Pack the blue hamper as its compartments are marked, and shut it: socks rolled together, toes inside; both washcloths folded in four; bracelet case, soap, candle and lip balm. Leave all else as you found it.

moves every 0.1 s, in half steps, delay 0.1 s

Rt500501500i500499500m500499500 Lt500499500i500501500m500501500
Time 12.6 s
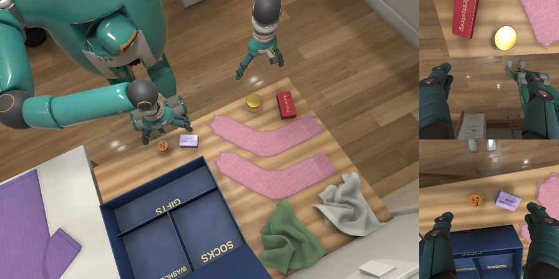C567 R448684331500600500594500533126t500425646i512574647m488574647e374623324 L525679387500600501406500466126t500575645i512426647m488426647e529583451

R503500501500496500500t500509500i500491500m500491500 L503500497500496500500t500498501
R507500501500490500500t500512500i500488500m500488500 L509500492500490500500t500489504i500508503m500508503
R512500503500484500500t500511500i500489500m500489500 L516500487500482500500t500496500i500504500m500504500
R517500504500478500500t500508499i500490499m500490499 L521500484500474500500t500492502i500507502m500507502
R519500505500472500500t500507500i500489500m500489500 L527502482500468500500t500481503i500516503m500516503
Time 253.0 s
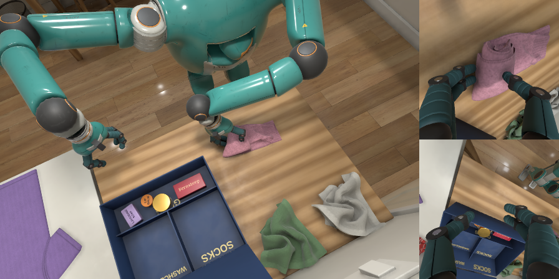C567 R412665310500600500558500582052t500465645i512534647m488534647e370611371 L501706334538592497592462492045t500532645i512470647m488470647e548633355

L506502498500500489500t500495500i500505500m500505500
L504500500500500489500i500505500m500505500
L504500500500500489500t500496500i500505500m500505500
L504500500499500487500t500495500i500505500m500505500
L504502500499500487500i500505500m500505500e476490504
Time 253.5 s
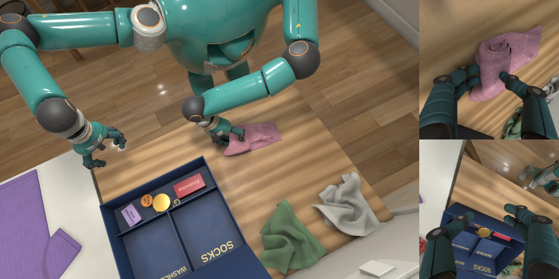C567 R412665310500600500558500582052t500465645i512534647m488534647e370611371 L502706333547588496588453492032t500526645i512477647m488476647e544633355

L504502500498500490500t500495500i500505500m500505500
L504500498499500492500t500495500i500506500m500506500e477486503
L504500500501500491500t500495500i500506500m500506500e476484504
L504498500498500490500t500495500i500506500m500506500
L504500498498500490500t500495500i500506500m500506500e478490505
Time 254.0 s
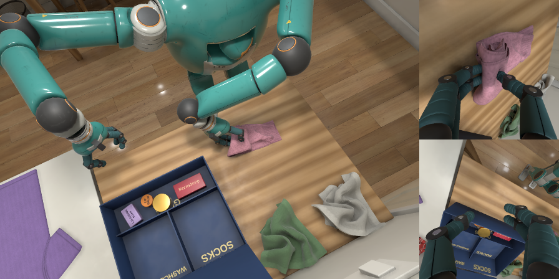C567 R412665310500600500558500582052t500465645i512534647m488534647e370610371 L503706333555583495583444492020t500521646i512483647m488483647e538630356

L504500498t500494499i500507499m500506499
Lt500494499i500507499m500507499
Lt500493499i500507499m500507499
Lt500498499i500507499
Li500507499m500507499
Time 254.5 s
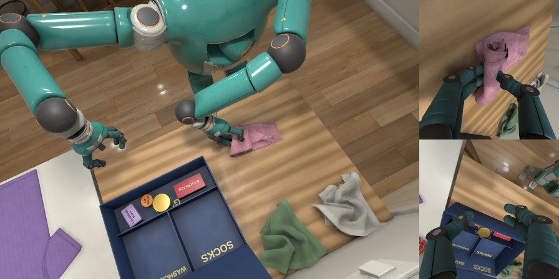C567 R412665310500600500558500582052t500465645i512534647m488534647e370610371 L504705333559581495580441493012t500518647i512489648m488489647e535629357

Li500508499m500507499
Lt500497499i500508499m500507499
Lt500497499i500508499m500507499
Li500506498m500505499
Lt500492497i500506497m500505497
Lt500488496i500508496m500507496
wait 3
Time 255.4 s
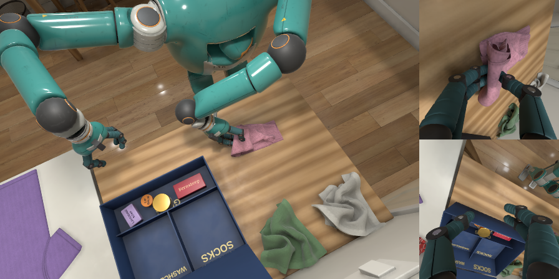C567 R412665310500600500558500582052t500465645i512534647m488534647e370610371 L504706333559581495580441493009t500521646i512494648m488494647e535629357

hold
L500496500501500506500
L502490499501498513500
L504484498502498521500
L504482500503500527500
L504482500502498530500
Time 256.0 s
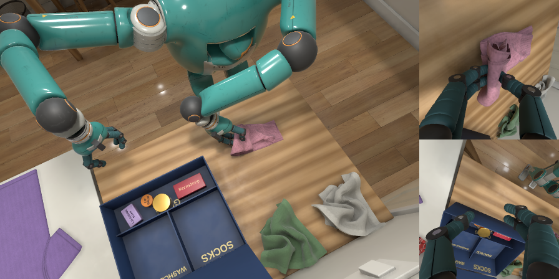C567 R412665310500600500558500582052t500465645i512534647m488534647e370610371 L504703333549587496587451493009t500520646i512494648m488494647e541626356

L504482500502498530500
L506482499502498530500
L508484499502496530500
L511486500501494528500
L512486502501494528500
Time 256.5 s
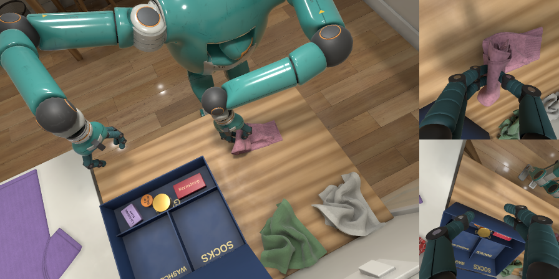C567 R412665310500600500558500582052t500465645i512534647m488534647e370610371 L505699333523597498597477495009t500520646i512494648m488494647e559623356

L514488503502496530500
L517488504502496530500
L519490503502494530500
L519492505501494528500
L519494505501494528500
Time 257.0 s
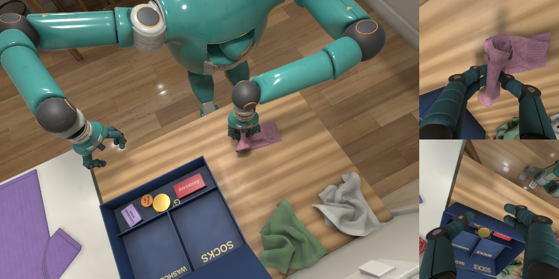C567 R412665310500600500558500582052t500465645i512534647m488534647e370610371 L509696334495600499600505500008t500520646i512494648m488494647e579626360

L517496504502494530500
L519500503499494529500
L519500505497492528500
L519500505497492529500
L519502505497492529500
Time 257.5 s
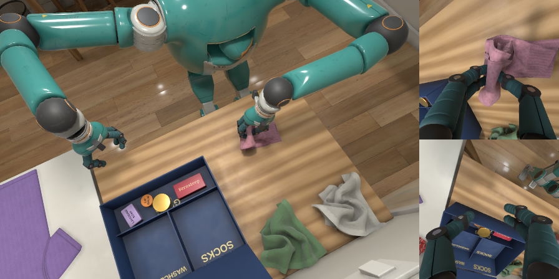C567 R412665310500600500558500582052t500465645i512534647m488534647e370610371 L513695335469595497595531506008t500519646i512494648m488494647e597632368

L519502505497492528500
L520502507497492528500
L522504506497492529500
L522506506497492529500
L525506507497492528500
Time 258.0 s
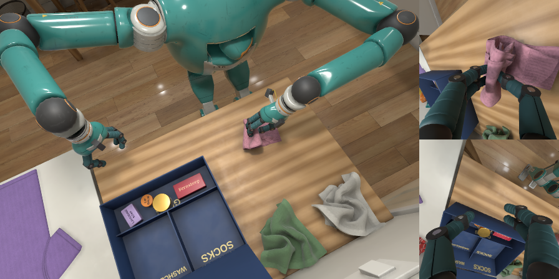C567 R412665310500600500558500582052t500465645i512534647m488534647e370610371 L518695337445583491582556512008t500519646i512494648m488494647e612640381

L525510507497492528500
L525518509496492526500
L527522508494492522500
L522520506496492517500
L514514503498494512500
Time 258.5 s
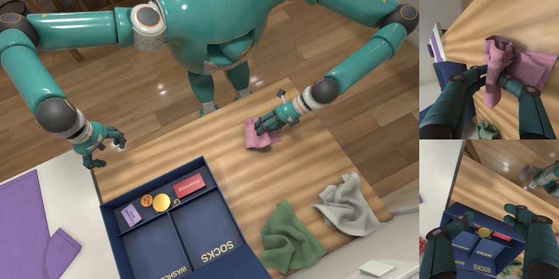C567 R412665310500600500558500582052t500465645i512534647m488534647e370610371 L525699338428567483566574515008t500519646i512494648m488494647e622649396

L507508501
hold
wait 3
L501502502
L503502501t500496498i500500498m500499499
L503502501t500505499i500486499m500486500
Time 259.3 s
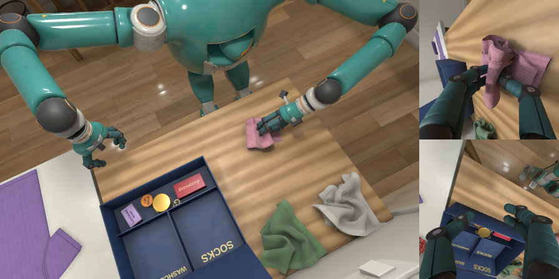C567 R412665310500600500558500582052t500465645i512534647m488534647e370610371 L526701339426565481563576516008t500519646i512494648m488494647e624652400

L503500501t500512500i500478499m500478500
L504502500500500496500t500513500i500478499m500478499
L505502502502500490500
L505502502505502481500t500503500i500493500m500493500e492468477
L504500500507502471500i500499500m500498500
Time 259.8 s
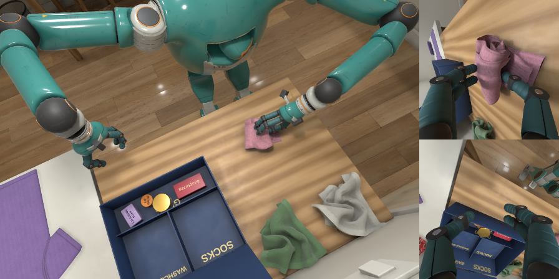C567 R412665310500600500558500582052t500465645i512534647m488534647e370610371 L528701339430569482567572517044t500531645i512470647m488470646e624650400

L503500501508500468500
L505500502508498468500
L505498502509500466500
L504498500509500466500
L504500500508500473500
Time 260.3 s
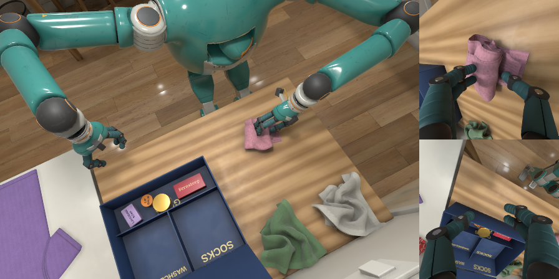C567 R412665310500600500558500582052t500465645i512534647m488534647e370610371 L530701340454588489586547521044t500531646i512470647m488470646e618640389

L507500501504500479500
L508500503504500483500
L507500501503500486500
L507502501504500489500
L505502502503500492500
